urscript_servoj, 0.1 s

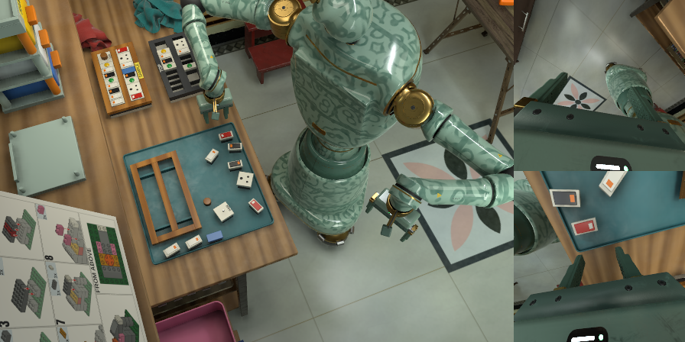R joints 85 71 -92 133 -137 98 -29, 363 -288 851, 1 -2 -100, 89 -46 1, 57. L joints 63 93 -43 135 138 -118 83, 329 379 987, 0 0 -100, 0 -100 0, 110. Torso joints 270. Base. Camera 929 444 2214, -34 -32 -89, -70 72 1
servoj([1.4775, 1.2333, -1.6128, 2.3226, -2.3833, 1.7113, -0.4988]) # right
rq_move(123) # right
servoj([1.0971, 1.6185, -0.7453, 2.3573, 2.4083, -2.0598, 1.4532]) # left
rq_move(0) # left
set_torso([0.270])
set_base([0.000, 0.000, 0.0000])

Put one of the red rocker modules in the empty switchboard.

servoj([1.4490, 1.0928, -1.6312, 2.3031, -2.4355, 1.7116, -0.3648]) # right
servoj([1.0982, 1.6185, -0.7439, 2.3582, 2.4107, -2.0608, 1.4548]) # left
set_base([0.000, 0.000, 0.0001])
